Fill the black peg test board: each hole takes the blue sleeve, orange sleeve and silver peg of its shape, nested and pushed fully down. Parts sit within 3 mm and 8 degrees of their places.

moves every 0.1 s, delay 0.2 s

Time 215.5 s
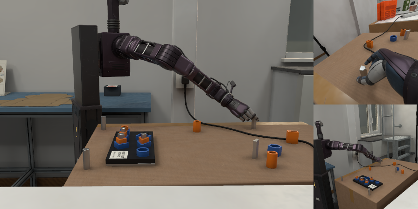C511 R603568536575565515519501402026t513513605i512565605m506537562r492534554l482533547e512505533

R499475501l500500501
R499479501l500500501
R500487501
R500494501l501500501
hold
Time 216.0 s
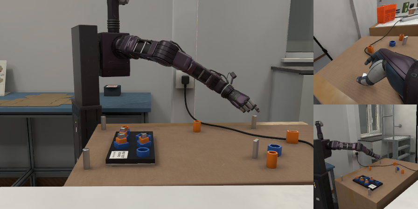C511 R602558536575565515519501402026t513513605i512565605m506537563r492534556l482533549e509502531

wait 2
Rt500498500i501504501m499500503
Rt500491501i503511501m499503518
Rt500483500i504516500m499521535
Rt500481498i505518498m500541536
Rt500486498i505513498m501548522
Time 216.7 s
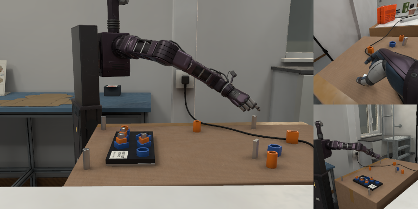C511 R603557536575565515519501402031t513510605i514571606m505536569r492534556l482533550e509501530

Rm501530506
Rm501516500
hold
hold
R500499500499500503500t500505501i500493501m500493500
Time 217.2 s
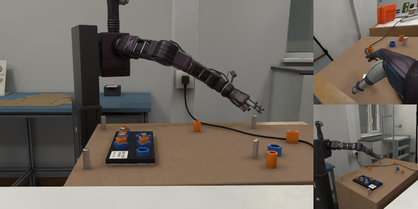C511 R603557536575565515519501402081t513490603i520589604m505588605r492534556l482533550e509501530

R501498500498499508500t500511501i500485501m500488500
R503498501497498513500t500515501i500486501m500488500
R503499501496498516500t500512500i500488500m500488500
R503500501495498518500t500512500i500490500m500488500
R502500501495498519500t500506500i500496500m500493500
